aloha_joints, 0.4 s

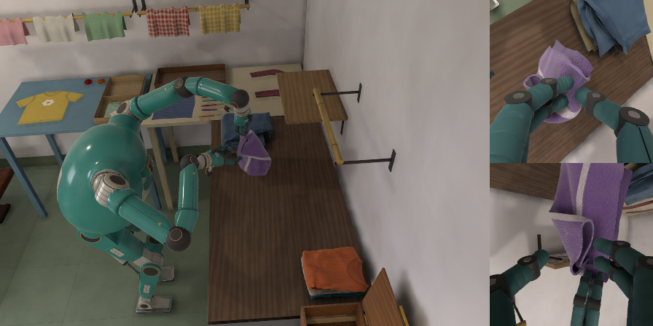R joints 82 59 -40 132 39 -63 -37, 540 -19 1045, 72 58 -37, -63 78 1, 50, tips 0 -34 145, 12 33 147, -12 33 147. L joints 146 26 -105 44 -69 109 96, 595 76 1105, 6 40 -92, 56 75 36, 2, tips 0 12 144, 12 -5 146, -12 -10 145. Torso joints 400. Base. Camera 565 -1330 2170, 1 74 -67, 100 -6 -5
[2.542, 0.453, -1.825, 0.771, -1.213, 1.902, 1.668, 0.02, 0.000, 0.012, 0.144, 0.012, -0.005, 0.146, -0.012, -0.010, 0.145, 1.426, 1.032, -0.698, 2.309, 0.685, -1.098, -0.649, 0.40, 0.000, -0.034, 0.145, 0.012, 0.033, 0.147, -0.012, 0.033, 0.147, 0.400, 0.000, 0.000, 0.000]

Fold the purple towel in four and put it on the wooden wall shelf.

[2.542, 0.453, -1.825, 0.772, -1.213, 1.902, 1.669, 0.00, 0.000, -0.001, 0.138, 0.012, 0.006, 0.141, -0.012, -0.003, 0.141, 1.426, 1.032, -0.698, 2.309, 0.685, -1.098, -0.649, 0.40, 0.000, -0.033, 0.146, 0.012, 0.033, 0.147, -0.012, 0.033, 0.147, 0.400, 0.000, 0.000, 0.000]
